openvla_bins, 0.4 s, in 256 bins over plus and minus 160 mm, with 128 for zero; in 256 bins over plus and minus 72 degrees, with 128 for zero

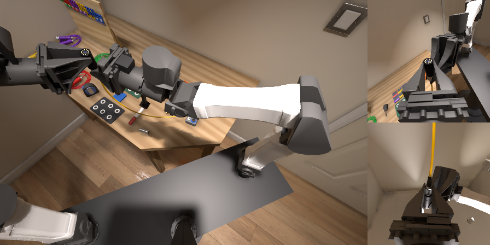R -227 -132 398, -92 -40 0, -36 84 -41, 17. L -225 -152 348, 91 -17 38, 30 90 -32, 22. Camera 689, 0 -49 -87

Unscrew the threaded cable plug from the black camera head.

129 130 127 117 155 190 42 130 129 128 127 129 128 41
